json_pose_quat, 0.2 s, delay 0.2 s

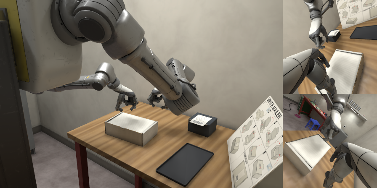R 634 -126 139, 5 12 -99, -20 97 11, 20, tips 15 24 122, 17 75 124, 7 47 80, -10 43 71. L 515 -10 138, -3 2 -100, -83 56 3, 24, tips 15 -21 122, 17 -77 123, 6 -47 80, -11 -43 71. Base. Camera -362 -635 618, 80 49 -34, 52 -85 1
{"right": {"position": [0.634, -0.126, 0.139], "rotation": [0.033, -0.099, 0.993, 0.059], "gripper": 0.020, "thumb": [0.015, 0.024, 0.122], "index": [0.017, 0.075, 0.124], "middle": [0.007, 0.047, 0.080], "ring": [-0.010, 0.043, 0.071]}, "left": {"position": [0.515, -0.010, 0.138], "rotation": [0.008, 0.468, -0.883, -0.015], "gripper": 0.024, "thumb": [0.015, -0.021, 0.122], "index": [0.017, -0.077, 0.123], "middle": [0.006, -0.047, 0.080], "ring": [-0.011, -0.043, 0.071]}, "base": [0.000, 0.000, 0.000]}

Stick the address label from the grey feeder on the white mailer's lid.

{"right": {"position": [0.629, -0.192, 0.148], "rotation": [0.094, -0.306, 0.947, -0.041], "gripper": 0.017, "thumb": [0.016, 0.027, 0.122], "index": [0.017, 0.073, 0.124], "middle": [0.007, 0.048, 0.080], "ring": [-0.011, 0.043, 0.071]}, "left": {"position": [0.551, -0.008, 0.154], "rotation": [0.006, 0.224, -0.975, -0.005], "gripper": 0.019, "thumb": [0.015, -0.024, 0.121], "index": [0.017, -0.074, 0.123], "middle": [0.007, -0.047, 0.080], "ring": [-0.011, -0.044, 0.070]}}
